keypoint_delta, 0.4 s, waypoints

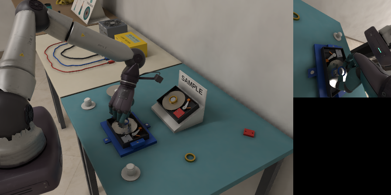R -87 631 732, -13 99 4, -27 0 -96, 16, tips 17 24 107, 17 67 108, 6 44 67, -10 41 60, -21 40 54. Base. Camera 668, 0 58 82, 100 1 0

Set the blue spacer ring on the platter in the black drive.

R501505499493499499496499507t500501499i500497498m500500501r500500500l500500501 B500500500
